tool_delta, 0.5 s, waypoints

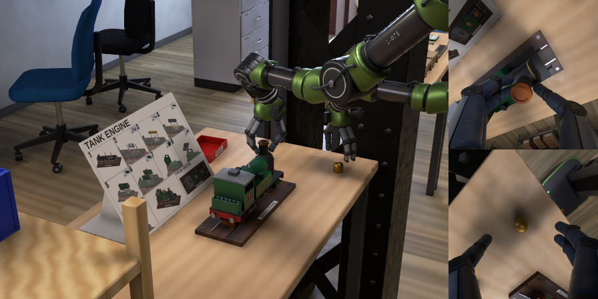R 343 837 1769, 6 99 -12, 39 -13 -91, 104, tips 0 -61 145, 12 59 147, -12 59 147. L 100 751 1623, -14 99 -5, 93 14 34, 31, tips 0 25 145, 12 -23 146, -12 -24 146. Base. Camera 1756, -1 42 91, 100 2 0

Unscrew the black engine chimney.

R500500501500500500501t500500500i500500500m500500500 L498499498500521641500t500500500i500500500m500501500 B500500500
